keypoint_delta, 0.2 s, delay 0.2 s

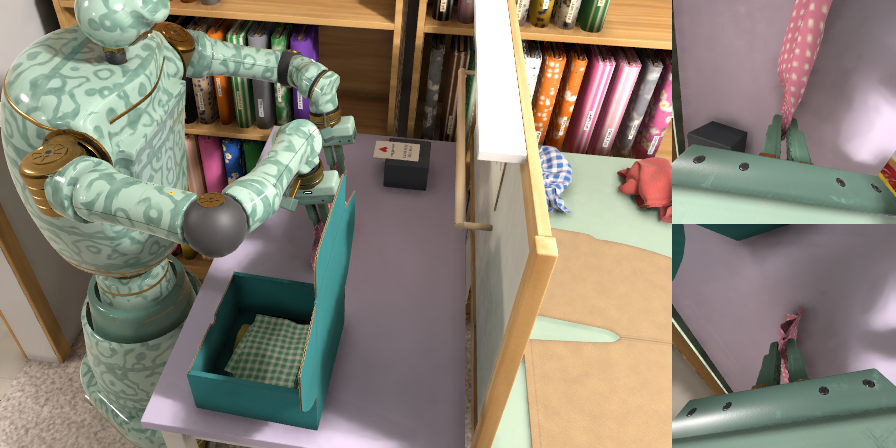R -28 815 924, 21 98 4, -97 20 16, 11. L 5 816 1115, 19 98 -9, -97 20 16, 9. Base. Camera 944, 0 66 75, 100 0 0

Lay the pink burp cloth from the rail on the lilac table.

R475523498491502502501499500 L475522498500500498492502500 B500500500
